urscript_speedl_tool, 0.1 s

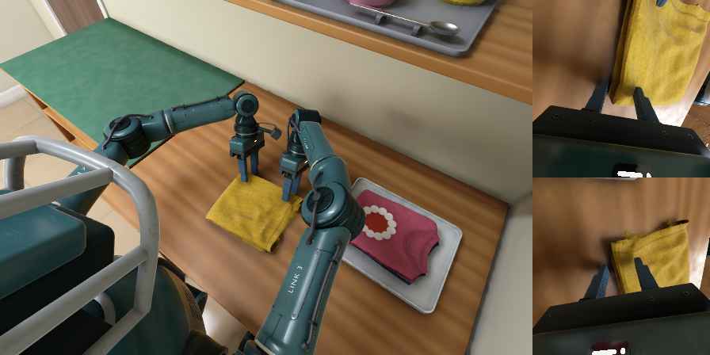R 60 661 430, -16 89 -43, -49 -45 -75, 46. L -58 660 499, 1 90 -43, -50 -36 -79, 45. Base. Camera 1492, -1 81 59, 100 1 0

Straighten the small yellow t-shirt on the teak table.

speedl(in_tool([0.001, 0.001, 0.012, 0.00, 0.00, 0.00]), a=5) # right
rq_move(149) # right
speedl(in_tool([0.000, 0.004, 0.009, 0.00, 0.00, 0.00]), a=5) # left
rq_move(150) # left
set_base([0.000, 0.000, 0.00])
